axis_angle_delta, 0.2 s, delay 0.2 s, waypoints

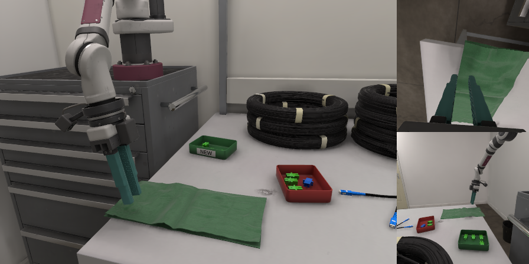R 515 -186 818, 15 14 -98, -74 67 -2, 21. Camera 978 -285 1085, -84 44 -32, 47 88 -3

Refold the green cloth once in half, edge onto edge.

position: -0.1 -0.8 0.0; rotation: 0.09 -0.02 -1.00 3.6
